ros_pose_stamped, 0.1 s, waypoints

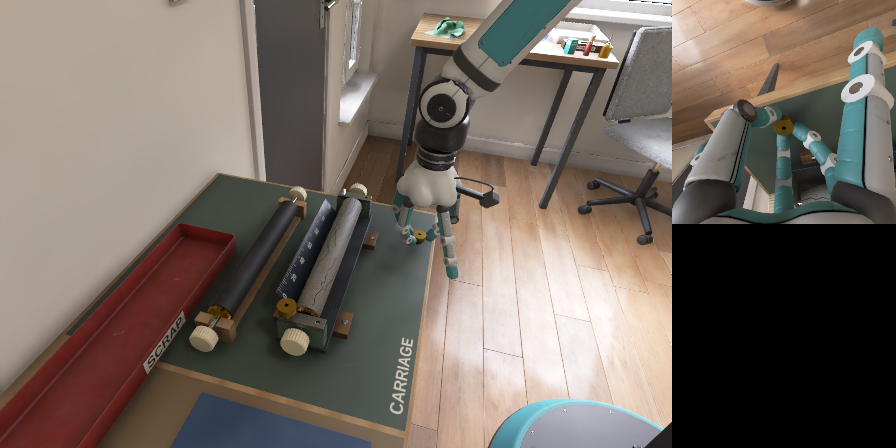R 581 -91 23, 0 0 -100, 95 31 0, 20, tips 0 -19 146, 103 -33 138, 10 15 146, -11 14 146, -104 -34 136. Base. Camera 585 516 495, 19 -77 -61, -96 -27 4
pose: {position: {x: 0.5814, y: -0.0911, z: 0.0231}, orientation: {x: 0.588, y: 0.809, z: -0.002, w: 0.001}}
gripper: {position: 0.0203}
thumb: {thumb_x: 0.0000, thumb_y: -0.0186, thumb_z: 0.1455}
index: {index_x: 0.1030, index_y: -0.0333, index_z: 0.1377}
middle: {middle_x: 0.0103, middle_y: 0.0146, middle_z: 0.1463}
ring: {ring_x: -0.0109, ring_y: 0.0142, ring_z: 0.1460}
little: {little_x: -0.1040, little_y: -0.0336, little_z: 0.1363}
base: {forward: 0.0000, left: 0.0000, turn_left: 0.000}

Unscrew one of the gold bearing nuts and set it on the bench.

pose: {position: {x: 0.6029, y: -0.0933, z: 0.0206}, orientation: {x: 0.590, y: 0.807, z: 0.001, w: 0.007}}
gripper: {position: 0.0063}
thumb: {thumb_x: 0.0000, thumb_y: -0.0128, thumb_z: 0.1428}
index: {index_x: 0.0981, index_y: -0.0317, index_z: 0.1411}
middle: {middle_x: 0.0071, middle_y: 0.0094, middle_z: 0.1432}
ring: {ring_x: -0.0070, ring_y: 0.0095, ring_z: 0.1431}
little: {little_x: -0.0941, little_y: -0.0303, little_z: 0.1421}
base: {forward: -0.0001, left: 0.0000, turn_left: 0.000}
